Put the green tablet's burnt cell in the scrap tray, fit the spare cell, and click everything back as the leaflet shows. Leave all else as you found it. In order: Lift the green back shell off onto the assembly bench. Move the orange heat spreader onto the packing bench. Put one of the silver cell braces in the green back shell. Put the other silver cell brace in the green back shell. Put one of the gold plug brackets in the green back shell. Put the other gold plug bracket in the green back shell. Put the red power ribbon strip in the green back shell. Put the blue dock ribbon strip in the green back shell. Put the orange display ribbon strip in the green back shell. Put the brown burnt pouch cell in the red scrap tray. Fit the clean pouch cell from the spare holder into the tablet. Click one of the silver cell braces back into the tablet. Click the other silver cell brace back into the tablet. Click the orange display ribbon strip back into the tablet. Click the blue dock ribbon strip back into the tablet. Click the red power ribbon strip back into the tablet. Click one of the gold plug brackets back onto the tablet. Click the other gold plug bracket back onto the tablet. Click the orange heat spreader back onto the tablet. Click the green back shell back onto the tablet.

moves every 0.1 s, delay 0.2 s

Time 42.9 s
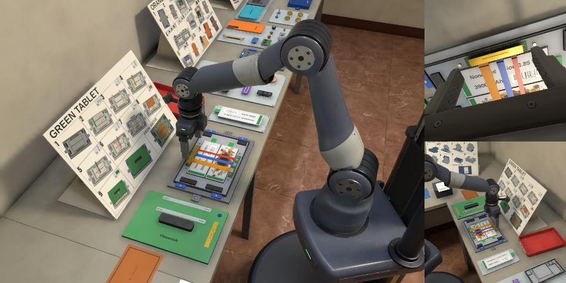C543 R483714469500600500534500594090e548612441

R500508500
R501504500
hold
hold
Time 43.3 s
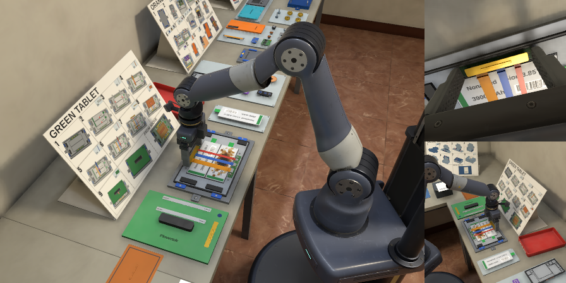C543 R483719469500600500534500594090e546613442

R500500500500500500460
R500500500500500500460
R500499500500500500460
R500499499500500501490
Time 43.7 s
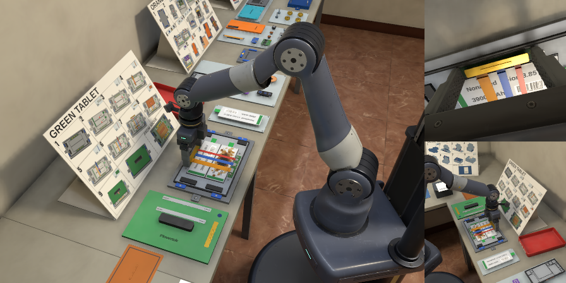C543 R483720469500600500534500594082e546613442

R500499499500500501490
R500495499500500500490
R500490499
R501487500
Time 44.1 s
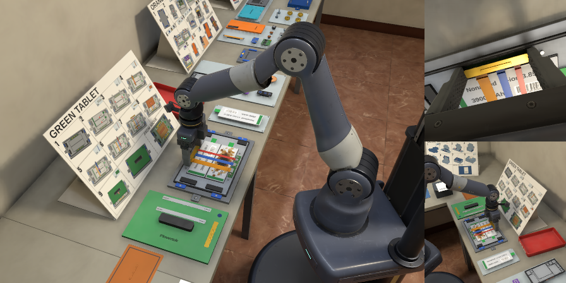C543 R483720469500600500534500594081e546612442

R501487500
R500491500
R500496500
hold
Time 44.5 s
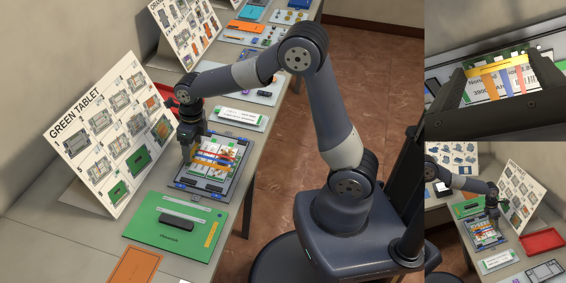C543 R483715469500600500534500594081e548611441

hold
hold
R496495492
R489491482
R482490470
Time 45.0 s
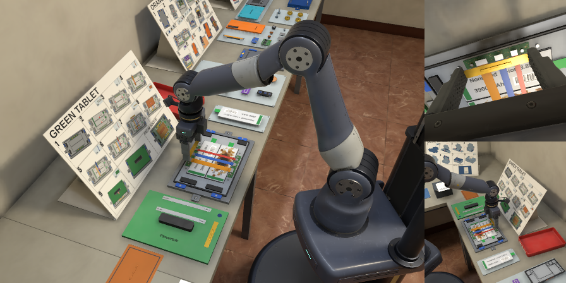C543 R482714469500600500534500594081e549611441

R477492461
R474495457
R474498456
R474500456
